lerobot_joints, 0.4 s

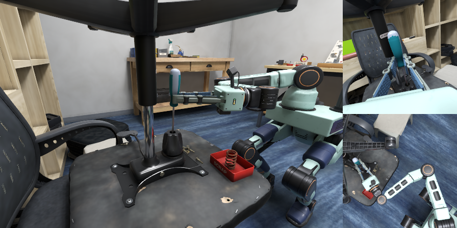R joints 47 99 90 120 -9 -94 85, 696 -22 770, 93 -38 2, -38 -93 1, 21. Torso joints 27. Base. Camera 942 390 886, -45 -83 -33, -88 47 0
{"j1.pos": 47.4, "j2.pos": 99.3, "j3.pos": 89.8, "j4.pos": 119.6, "j5.pos": -9.4, "j6.pos": -93.9, "j7.pos": 85.2, "grip.pos": 15, "t1.pos": 27.1, "forward.pos": 0.0, "left.pos": 0.0, "turn_left.pos": 0.0}

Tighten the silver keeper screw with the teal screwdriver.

{"j1.pos": 49.2, "j2.pos": 98.6, "j3.pos": 90.6, "j4.pos": 120.7, "j5.pos": -7.7, "j6.pos": -91.2, "j7.pos": 84.5, "grip.pos": 0, "t1.pos": 27.0, "forward.pos": -0.1, "left.pos": 0.0, "turn_left.pos": 0.0}
